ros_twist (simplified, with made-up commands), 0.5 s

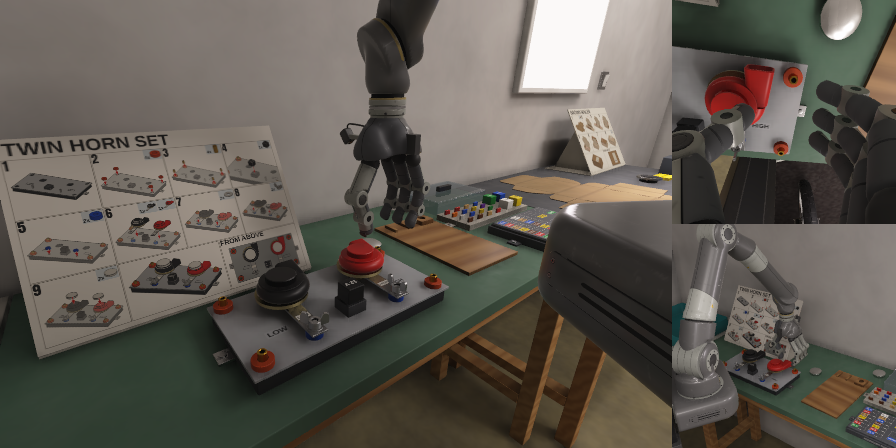R 463 232 118, 1 -2 -100, 57 -82 2, 61, tips 0 -43 176, 30 40 178, 0 41 178, -30 41 178. Camera -110 383 327, 93 -11 -36, -11 -99 0

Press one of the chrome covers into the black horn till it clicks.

twist: {linear: {x: 0.200, y: -0.008, z: -0.018}, angular: {x: 0.02, y: 0.00, z: 1.55}}
gripper: {position: 0.061}
thumb: {thumb_x: 0.000, thumb_y: 0.000, thumb_z: 0.000}
index: {index_x: 0.000, index_y: 0.000, index_z: 0.000}
middle: {middle_x: 0.000, middle_y: 0.000, middle_z: 0.000}
ring: {ring_x: 0.000, ring_y: 0.000, ring_z: 0.000}
